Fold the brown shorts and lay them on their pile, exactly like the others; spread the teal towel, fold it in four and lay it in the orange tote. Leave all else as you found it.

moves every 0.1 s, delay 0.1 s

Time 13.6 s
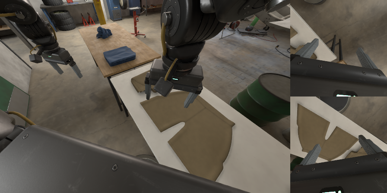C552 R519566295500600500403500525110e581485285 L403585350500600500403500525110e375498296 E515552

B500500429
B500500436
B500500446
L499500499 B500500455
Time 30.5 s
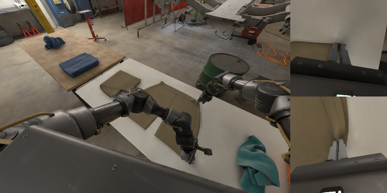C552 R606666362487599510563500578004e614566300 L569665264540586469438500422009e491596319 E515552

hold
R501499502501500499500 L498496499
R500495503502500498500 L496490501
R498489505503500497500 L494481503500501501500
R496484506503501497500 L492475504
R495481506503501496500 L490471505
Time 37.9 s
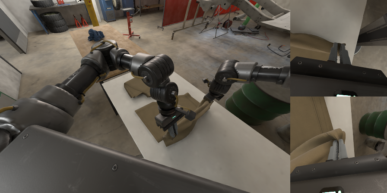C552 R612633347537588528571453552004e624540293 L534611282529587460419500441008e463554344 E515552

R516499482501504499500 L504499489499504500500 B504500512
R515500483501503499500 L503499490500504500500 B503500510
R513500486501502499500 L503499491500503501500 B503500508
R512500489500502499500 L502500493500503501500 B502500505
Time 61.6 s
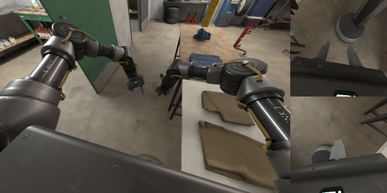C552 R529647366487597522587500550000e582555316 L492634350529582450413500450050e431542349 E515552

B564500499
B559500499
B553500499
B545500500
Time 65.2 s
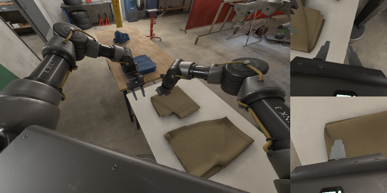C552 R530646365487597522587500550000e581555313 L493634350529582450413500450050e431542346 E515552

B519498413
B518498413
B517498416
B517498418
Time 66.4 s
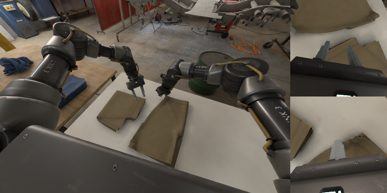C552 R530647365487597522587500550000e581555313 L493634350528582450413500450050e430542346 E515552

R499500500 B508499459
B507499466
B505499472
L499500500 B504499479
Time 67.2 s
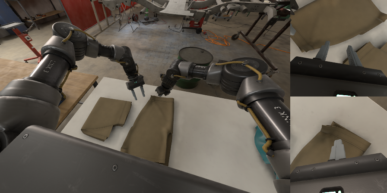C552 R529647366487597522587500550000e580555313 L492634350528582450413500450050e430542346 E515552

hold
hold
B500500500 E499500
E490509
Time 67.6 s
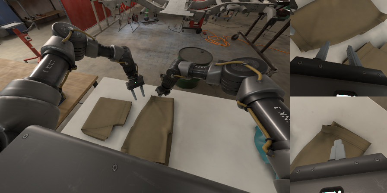C552 R529646366487597522587500550000e581555313 L492634350529582450413500450050e430542346 E515552

E476521
E468527
E474521
hold
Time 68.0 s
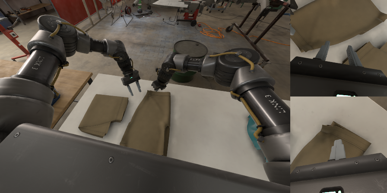C555 R523646368486597522584500554000e576554318 L486633350531582452416500446050e424541343 E512555

hold
hold
hold
hold
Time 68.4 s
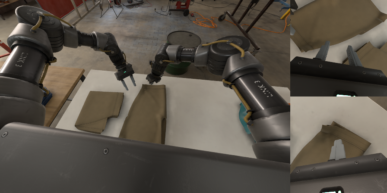C558 R513645370485597521580500560000e570553324 L478632349535582454420500440050e416540338 E508558

hold
R505500501500497501510 L507500506500497501500
R511500503500493502512 L515500512500494501500
R518500505500488504500 L525501520499490502500
R522500506500484505512 L531502525499487503503
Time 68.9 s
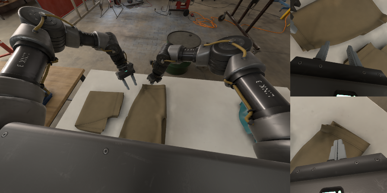C558 R515645370483596520577501563007e573553324 L480632352536582455422499437050e419541338 E508558

R523499507500482506500 L533504527499485504500
R522499506500482505508 L531505526500484503500
R519500505500483505500 L527506524500484503500
R516500504500483505508 L524507522500484503500
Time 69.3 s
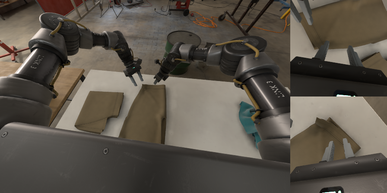C558 R523645373472595514561506579027e582552322 L492634362540583461436495423053e428545340 E508558

R515501504500483506500 L523508520499485503500
R515501503500483506507 L521510517499485503503
R513501503500483505500 L518511515500485503500
R510501502500483505508 L515512514500485503500
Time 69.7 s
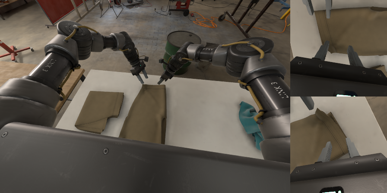C558 R529645374463593508542509590042e587553321 L501636369543584468452492413053e438551341 E508558

R507500501500482505500 L511512512500485503500
R505501500500483505507 L508514509499485503500
R504502499500483505500 L506515507500485503500
R502505498500485504500 L504518504500487503500
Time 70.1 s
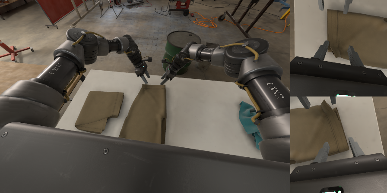C558 R533645375455589496515512598057e585554322 L507642375545586478474489404056e441556341 E508558

R501517499500491503500 L502525502500492502500
R500530500 L500533500
R500535499 L500533500
R500529500 L500527500
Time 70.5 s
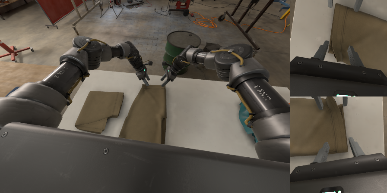C558 R534652375452587489501512599057e580561322 L508652376545588483487488402056e443563340 E508558

R500517500 L500516500
hold
hold
hold
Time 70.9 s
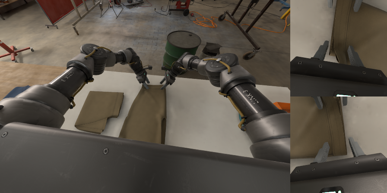C558 R533660375452587490501512599057e576567321 L508660376545588483486488402056e445568338 E508558

hold
R500504499 L501503500
R501507499 L501507500
R501509498 L502509499
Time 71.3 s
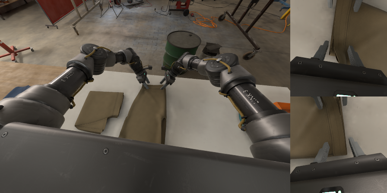C558 R533660375452587490501512599057e576567321 L508660376545588483486488402056e445568339 E508558

R501508499501500499500 L502508500
R500506499 L501505499
hold
R500502499
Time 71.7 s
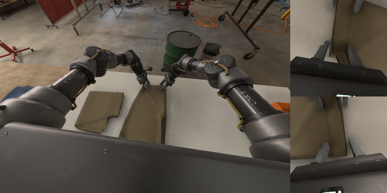C558 R534663374453588490501511599057e576569321 L508663376545588483486488402056e447571338 E508558

L500502500
hold
hold
R500501497498499500492 L500502498499500500494
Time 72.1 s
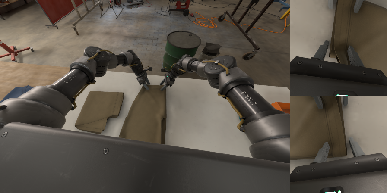C558 R534663374453588491501511599057e576569321 L508663376545588483486488402056e447571338 E508558

R500501496497499500487 L500502496498501500488
R500502495497499500500 L500502495497501500500
R499502494497499500487 L500502494497501500485
R500501494497498500500 L500501493497501501500
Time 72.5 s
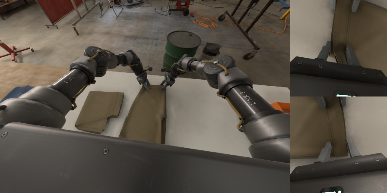C558 R534663373453588488500513599040e575569321 L508663375546587482486487402039e447571338 E508558

R499501495497498500495 L500501494497502501495
R500501496497499500500 L500501495497502500500
R500501496497499501497 L500501497497502500497
R500501496 L500501497
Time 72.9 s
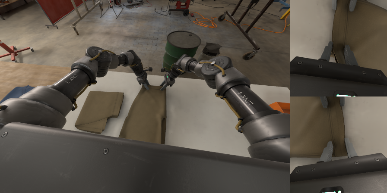C558 R534663372453587485498516599035e574570321 L508663374545587478484484403034e449571338 E508558

R499501496498499500496 L500501497497501501497
R499501496497499500500 L500501496497501500500
R499501497497498500497 L500501496497501500497
R500501498497498500500 L500501497498501500500
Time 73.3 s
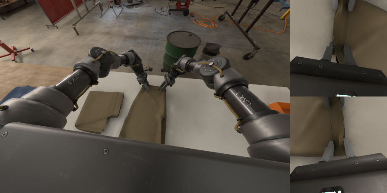C558 R534663371453586481497520598026e572571321 L508663373544586474483480404026e451571337 E508558

R500501498498499500497 L500501498498502501497
R500501498498499500500 L500501498497502501500
R500501497498499500497 L500501498497501500497
R500501498497499500500 L500501498498501500500
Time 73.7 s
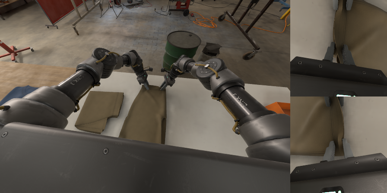C558 R534663370453586478495522597021e570572321 L508663372543585471481477405020e454572337 E508558

R499501498497499500500 L499501498498501500500
hold
hold
hold
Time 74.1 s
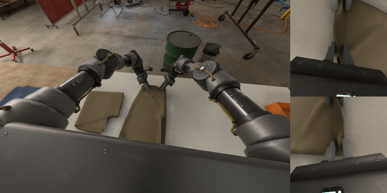C558 R534663370453585475494525597021e567574320 L508663372543585469480476405021e456573336 E508558

R499501499500499500493 L500501499500500500493
hold
hold
hold
hold
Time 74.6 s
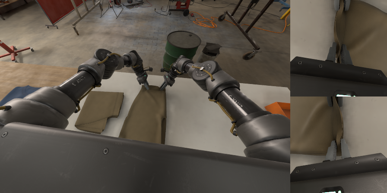C558 R534663370454585475493525597014e567574321 L508663372543584469480475405015e456573336 E508558

R501501500500500500494 L500501500500500501494
hold
L499502500500500500495
L499502501500500500495
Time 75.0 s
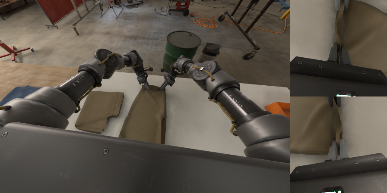C558 R534663370454585475493525597008e567574321 L508662372543585469480475405010e457572337 E508558

hold
hold
hold
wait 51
R501499499502502500500 L498501500502498501500
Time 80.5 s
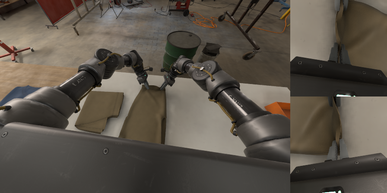C558 R534663370453585475493525597008e567574321 L508662372543584468480475405007e456572337 E508558

R501493497505504500500 L498494498505497500500
R501483495508505499500 L498485496509496500500
R500475493510505498495 L498477494512495500500e444486507
R500470492512506499500e556472493 L498471493513494499500e445486504
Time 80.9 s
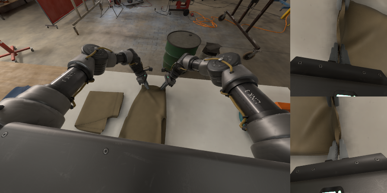C558 R534659368453587484499518598007e578567321 L508659369544587477483482403007e446569338 E508558

R500471490513506499500e552480489 L497470491513493499500e451487501
R500472490512506499500 L498471490512493499500
R500474489511506499500 L499474489511494499500
R500474488511506499500 L498474489511494499500
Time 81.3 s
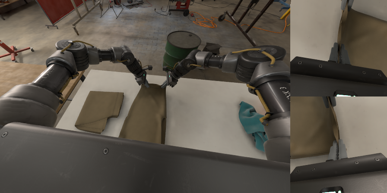C558 R533649365454589500506503600004e598557318 L507649366546588494491497400007e427564339 E508558

R500475487510506499500 L498475488511494499500
R500475485510506499500 L498474486510494499500
R500476484510505499500 L498475485510495499500
R500476483510505499500 L498476484510495499500
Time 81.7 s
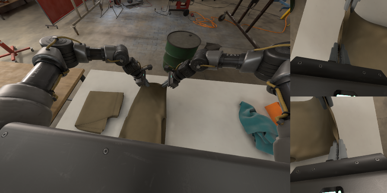C558 R533638359455587519515486598004e609551314 L507638361548587512500514401007e418559338 E508558

R500478484509505499500 L498478484510495499500
R500482486508505499500 L498481486508495499500
R500487490506504500500 L498487490506497500500
R501493494 L499493494503498500500
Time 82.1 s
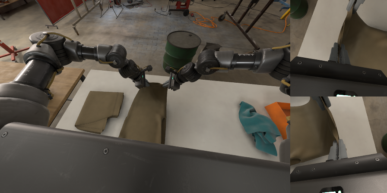C558 R533630353457585531520475595004e616547310 L507630355548584524506525403006e413555338 E508558

hold
R501501500500500499500 L499500501
hold
hold
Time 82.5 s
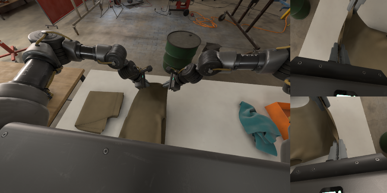C558 R532628351457584534521473594004e617546309 L506628353548583527508527404006e413555337 E508558

hold
hold
hold
B494500500
B484500500
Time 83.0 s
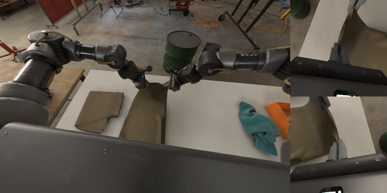C558 R532628351458584534521473594004e617546309 L506628353548583527507527404006e413555337 E508558

B471500500
B461500500
B450500499
B442500499
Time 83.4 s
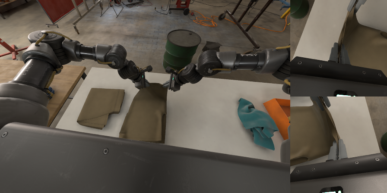C558 R532629351457584534521473594004e616546306 L506629353548584527507527404006e413554334 E508558

B436500499
B434500500
R501500500 B432500500
B432500500
